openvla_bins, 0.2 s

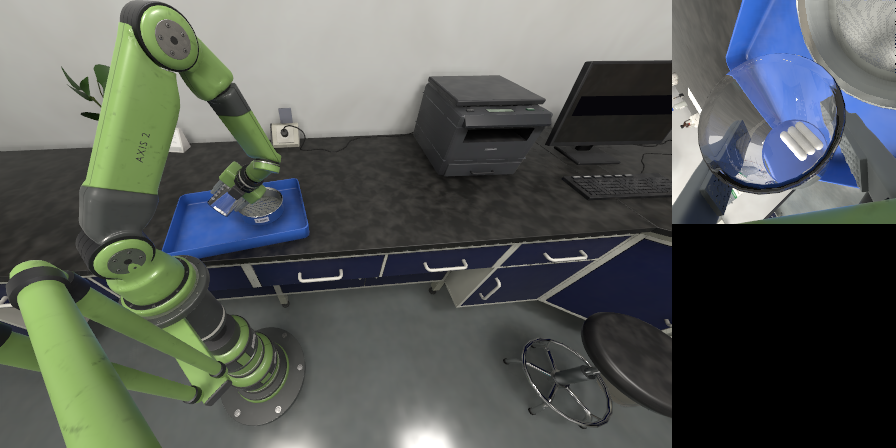R -338 -75 690, -72 32 61, 65 61 45, 71. Camera 1386, 0 -68 -73

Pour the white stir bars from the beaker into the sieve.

127 125 129 108 119 146 149
